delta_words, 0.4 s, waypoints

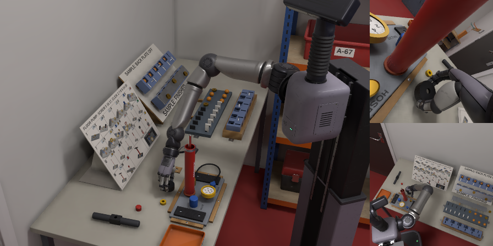R -61 1092 1293, 0 100 0, -41 0 -91, 41, tips 13 11 104, 20 65 105, 6 65 105, -8 34 51. Base. Camera 1126, 0 53 85, 100 0 0

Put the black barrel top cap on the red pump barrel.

R up 22 away 1 tipaway 0 close 14t501509499i499495499m500496499r500500498 B500500500
